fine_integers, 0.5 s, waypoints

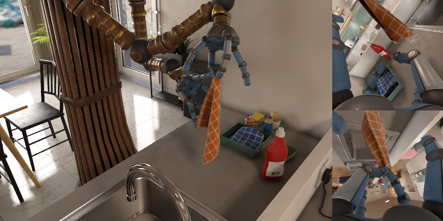R 814 -174 1325, 29 -60 -75, 70 -39 59, 0, tips 0 -9 175, 115 0 177, 1 7 175, -116 0 177. L 711 -65 1136, 88 -37 -31, -40 -92 -2, 29, tips 0 24 179, 144 0 159, 0 -24 178, -146 0 157. Base. Camera 1223 -991 1686, -54 69 -48, 80 60 -3
81417,-17446,132535,21574,10870,-83,0,0,-867,17525,11539,-1,17713,104,735,17478,-11553,0,17683,71069,-6525,113564,23202,-4999,17005,2926,0,2445,17919,14401,-9,15943,0,-2441,17846,-14611,-6,15716,0,0,0

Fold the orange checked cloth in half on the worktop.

82104,-15663,132748,22136,9755,-592,0,0,420,16727,11564,1,17703,12,-1245,16036,-11610,1,17627,70574,-8952,112870,23680,-2948,18298,2983,0,2488,17846,14655,-9,15696,0,-2470,17860,-14618,-6,15708,17,-2,-1
